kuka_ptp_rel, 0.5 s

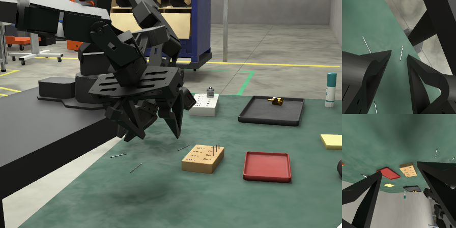R joints 42 37 63 16 52 -50, 493 -22 935, 21 48 -85, -98 12 -17, 66. L joints 37 24 100 35 59 71, 345 129 866, -28 -42 -87, -81 58 -2, 30. Camera 820 -691 1162, -40 88 -26, 91 41 -1

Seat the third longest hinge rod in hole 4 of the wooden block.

L: PTP_REL {A1 -1.55, A2 2.20, A3 2.16, A4 6.40, A5 -0.32, A6 -3.52}
